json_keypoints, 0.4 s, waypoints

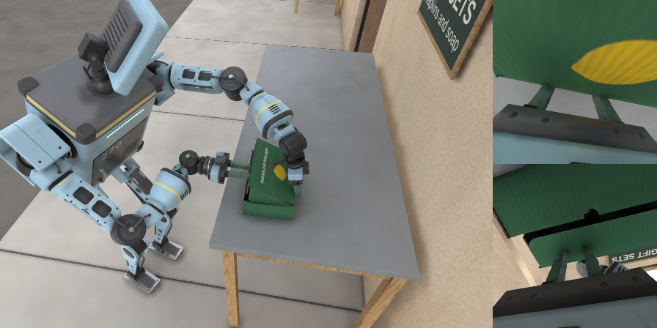R 537 147 130, 94 35 -6, -35 94 1, 30. L 708 230 60, 18 7 -98, -36 93 0, 70. Base. Camera 922 -547 973, -34 61 -71, 87 48 0
{"right": {"points": [424.9, 105.6, 137.2, 546.0, 123.4, 129.8, 528.6, 170.7, 130.3]}, "left": {"points": [686.1, 221.5, 177.7, 691.7, 271.9, 60.0, 724.2, 188.2, 60.0]}, "base": [0.0, 0.0, 0.000]}

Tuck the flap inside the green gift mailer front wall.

{"right": {"points": [430.4, 106.4, 128.5, 551.7, 124.2, 126.0, 534.4, 171.4, 126.6]}, "left": {"points": [684.6, 219.5, 175.3, 689.6, 269.7, 57.5, 722.1, 185.9, 57.4]}, "base": [0.0, 0.0, -0.001]}
